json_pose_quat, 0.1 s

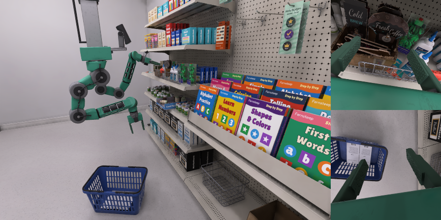R 234 -200 539, 14 1 -99, 99 1 14, 83. L 559 218 1028, 94 1 -34, 1 -100 0, 104. Base. Camera -13 -1546 1137, 33 90 -30, 94 -35 -3
{"right": {"position": [0.234, -0.200, 0.539], "rotation": [0.047, 0.703, 0.708, 0.052], "gripper": 0.083}, "left": {"position": [0.559, 0.218, 1.028], "rotation": [0.002, -0.819, -0.006, -0.574], "gripper": 0.104}, "base": [0.000, 0.000, 0.000]}

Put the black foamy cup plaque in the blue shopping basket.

{"right": {"position": [0.235, -0.200, 0.539]}, "left": {"position": [0.572, 0.219, 1.022], "rotation": [0.002, -0.817, -0.001, -0.576]}}
